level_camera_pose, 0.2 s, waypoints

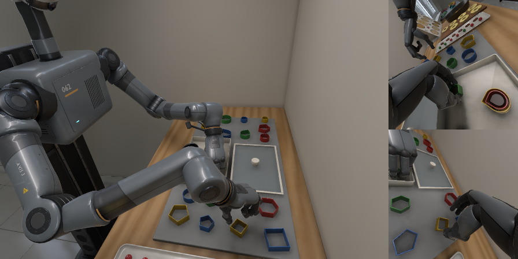R 78 519 387, 1 100 -1, 89 0 46, 47, tips 17 15 124, 26 79 125, 6 78 125, -13 40 66. L 20 565 608, 1 100 0, -6 0 100, 24, tips 16 -25 123, 25 -66 124, 6 -64 125, -14 -43 56. Base. Camera 606, -5 53 85, 100 9 0
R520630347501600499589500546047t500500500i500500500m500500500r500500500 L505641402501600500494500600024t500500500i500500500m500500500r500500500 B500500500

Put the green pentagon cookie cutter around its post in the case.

L505642402501600500494500600026i500499500m500498500
